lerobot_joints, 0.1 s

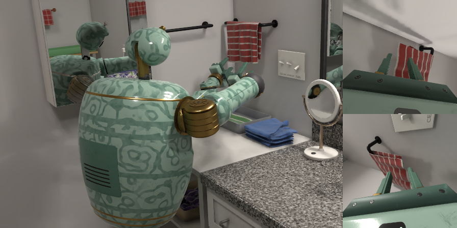R joints 111 3 -126 71 8 -99 61, 737 -27 1143, 83 2 56, 55 -19 -81, 43. L joints 66 -11 -10 62 -72 -23 -2, 813 127 1141, 93 9 36, -37 15 91, 43. Torso joints 245. Base. Camera -907 -1005 1508, 72 64 -28, 64 -76 -7
{"right_j1.pos": 111.4, "right_j2.pos": 3.5, "right_j3.pos": -125.7, "right_j4.pos": 70.9, "right_j5.pos": 7.9, "right_j6.pos": -99.3, "right_j7.pos": 60.8, "right_grip.pos": 39, "left_j1.pos": 65.6, "left_j2.pos": -10.7, "left_j3.pos": -9.9, "left_j4.pos": 62.0, "left_j5.pos": -72.2, "left_j6.pos": -22.8, "left_j7.pos": -2.0, "left_grip.pos": 39, "t1.pos": 244.5, "forward.pos": 0.0, "left.pos": 0.0, "turn_left.pos": 0.0}

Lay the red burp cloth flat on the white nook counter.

{"right_j1.pos": 110.6, "right_j2.pos": 3.5, "right_j3.pos": -125.2, "right_j4.pos": 68.3, "right_j5.pos": 4.6, "right_j6.pos": -97.5, "right_j7.pos": 60.1, "right_grip.pos": 39, "left_j1.pos": 65.6, "left_j2.pos": -10.8, "left_j3.pos": -10.0, "left_j4.pos": 61.7, "left_j5.pos": -72.9, "left_j6.pos": -22.8, "left_j7.pos": -1.2, "left_grip.pos": 39, "t1.pos": 245.7, "forward.pos": 0.0, "left.pos": 0.0, "turn_left.pos": 0.0}
